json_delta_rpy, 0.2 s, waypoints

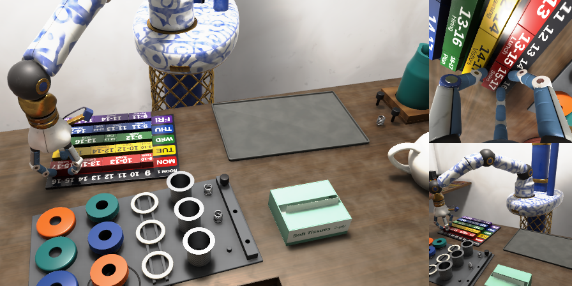R 614 -199 35, -9 -2 -100, 98 18 -9, 39, tips 0 -35 146, 21 12 146, -20 12 145. Base. Camera 1272 171 706, -75 -2 -66, -4 100 1

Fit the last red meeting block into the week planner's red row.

{"arm": {"position": {"x": -0.5, "y": -0.4, "z": -0.4}, "rotation": {"roll": 0.0, "pitch": -0.5, "yaw": -0.4}, "grip": 0.30, "thumb": {"thumb_x": 0.0, "thumb_y": -4.3, "thumb_z": 0.4}, "index": {"index_x": -1.0, "index_y": 0.0, "index_z": 1.0}, "middle": {"middle_x": 0.0, "middle_y": 0.0, "middle_z": 1.0}}, "base": {"forward": 0.3, "left": 0.3, "turn_left": 0.0}}
